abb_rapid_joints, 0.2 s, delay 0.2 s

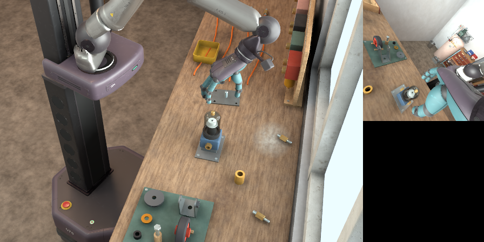R joints -23 42 -20 63 -11 104 136, 554 22 238, 0 0 -100, -67 -74 0, 76, tips 15 2 124, 24 92 125, 6 92 125, -10 40 66, -21 39 60. Torso joints 709. Base. Camera 1037 -911 1179, -39 58 -71, 82 57 1
MoveAbsJ [-22.6,42.2,-20.4,62.9,-11.4,104.1,136.2], vmax, fine, tool0;
g_MoveTo 75.6;
Set_thumb [15.1,1.6,124.4];
Set_index [23.8,92.2,125.2];
Set_middle [6.4,92.1,125.4];
Set_ring [-10.0,39.7,65.7];
Set_little [-21.4,39.1,59.7];
Set_torso [709.4];
Set_base [0.0,0.0,0.0];

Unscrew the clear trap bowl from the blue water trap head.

MoveAbsJ [-22.7,41.9,-20.7,62.1,-11.4,105.1,135.7], vmax, fine, tool0;
Set_thumb [15.1,1.4,124.2];
Set_ring [-10.0,39.8,65.6];
Set_little [-21.1,39.4,59.5];
Set_torso [682.1];
Set_base [-0.1,0.2,0.0];
